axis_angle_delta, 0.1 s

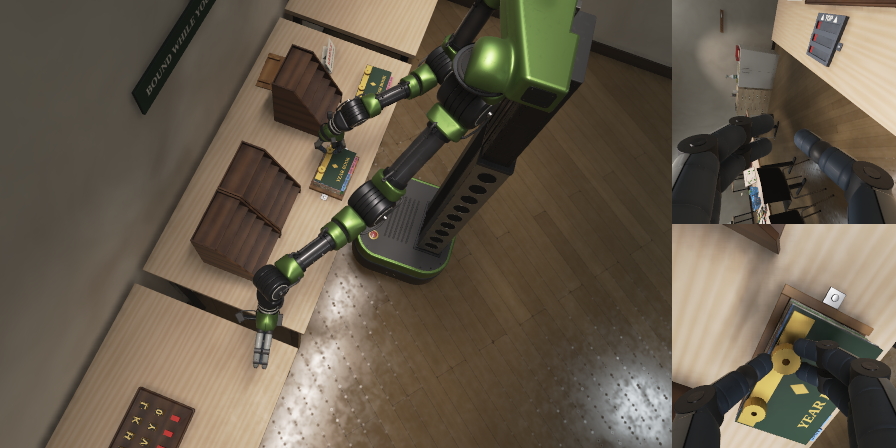R 425 135 95, -1 0 -100, -87 -49 0, 17, tips 0 -18 146, 12 17 146, -12 17 146. L 359 923 300, -19 91 -37, 13 -35 -93, 18, tips 0 18 146, 12 -17 147, -12 -17 147. Base. Camera 225 1012 1723, 5 -35 -94, -94 -33 7

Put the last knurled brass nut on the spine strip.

right position: 0.0 0.0 -0.5; gripper: 0.2; thumb: 0.0 0.7 -0.2; index: 0.0 -0.6 -0.2; middle: 0.0 -0.5 -0.1
left position: 0.0 0.0 0.0; gripper: 1.8; thumb: 0.0 0.0 0.0; index: 0.0 0.0 0.0; middle: 0.0 0.0 0.0
base: 0.0 0.0 0.0
